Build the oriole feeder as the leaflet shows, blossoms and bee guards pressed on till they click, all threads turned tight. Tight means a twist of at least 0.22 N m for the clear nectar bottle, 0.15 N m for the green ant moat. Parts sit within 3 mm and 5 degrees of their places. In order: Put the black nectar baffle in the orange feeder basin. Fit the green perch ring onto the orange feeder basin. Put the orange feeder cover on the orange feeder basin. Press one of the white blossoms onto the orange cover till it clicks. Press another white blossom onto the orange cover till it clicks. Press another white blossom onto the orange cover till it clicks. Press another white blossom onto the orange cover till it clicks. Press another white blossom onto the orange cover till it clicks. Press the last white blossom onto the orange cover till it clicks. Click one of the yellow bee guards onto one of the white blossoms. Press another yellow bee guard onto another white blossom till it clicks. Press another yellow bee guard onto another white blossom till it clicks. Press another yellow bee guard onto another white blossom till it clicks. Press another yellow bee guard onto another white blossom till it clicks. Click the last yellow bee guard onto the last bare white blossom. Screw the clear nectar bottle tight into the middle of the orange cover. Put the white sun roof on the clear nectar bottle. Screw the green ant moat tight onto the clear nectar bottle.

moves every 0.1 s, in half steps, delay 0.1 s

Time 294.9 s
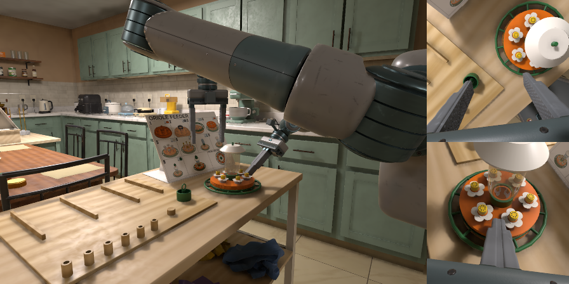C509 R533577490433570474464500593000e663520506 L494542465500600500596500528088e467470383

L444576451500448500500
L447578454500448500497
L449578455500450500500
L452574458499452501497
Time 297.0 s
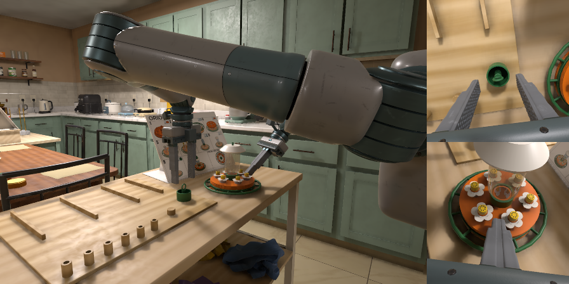C509 R533577490433570474464500593000e663520506 L475569449500600500563500578064e457481368

L501540499
L501556499500500500497
L501566499
L501562499
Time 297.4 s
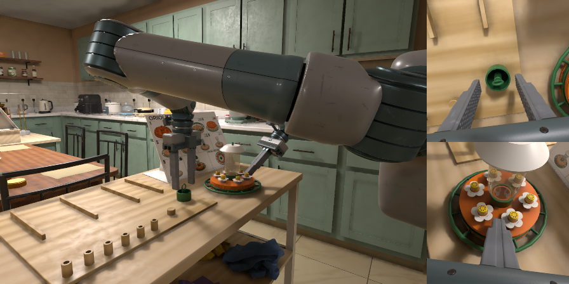C509 R533577490433570474464500593000e663520506 L476575449500600500563500578061e456484369

L501548499
L501532499
hold
hold
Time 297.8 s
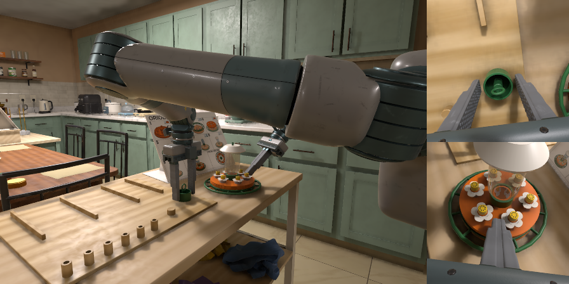C509 R533577490433570474464500593000e663520506 L476583449500600500563500578061e456489370

hold
hold
L500500500500500500482
hold
hold
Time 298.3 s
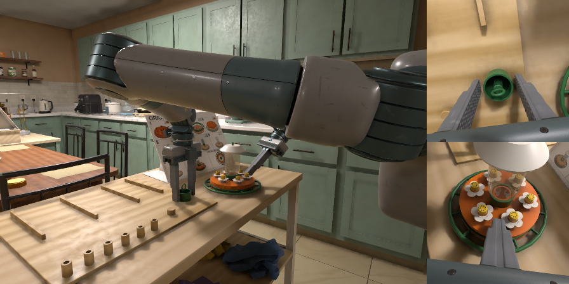C509 R533577490433570474464500593000e663520506 L476583449500600500563500578056e456489370

hold
L503498500
L503498500500500500495
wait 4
L500494500
L500486500
L501472499
